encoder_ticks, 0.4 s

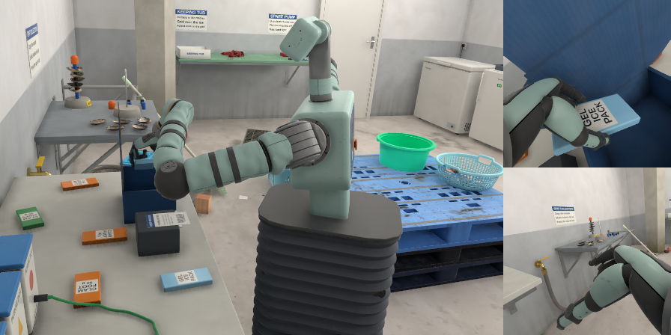R joints -39 115 -40 137 73 100 5, 266 -407 102, 73 52 -45, 66 -70 26, 61, tips 13 -11 103, 13 89 104, 5 37 63. L joints 69 41 -46 111 85 -130 146, 543 104 174, 12 -22 -97, -86 -50 1, 36, tips 13 -6 104, 13 -71 105, 5 -38 53. Torso joints 232. Base. Camera -61 1278 668, 21 -91 -36, -97 -25 6
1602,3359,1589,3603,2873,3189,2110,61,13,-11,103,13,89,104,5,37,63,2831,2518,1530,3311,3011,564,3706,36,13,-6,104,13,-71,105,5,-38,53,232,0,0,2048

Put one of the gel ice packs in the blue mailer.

1601,3361,1587,3605,2870,3193,2107,61,13,-10,103,14,89,104,5,37,63,2860,2391,1472,3132,2903,613,3632,21,14,-21,103,14,-57,104,5,-38,53,232,0,0,2048
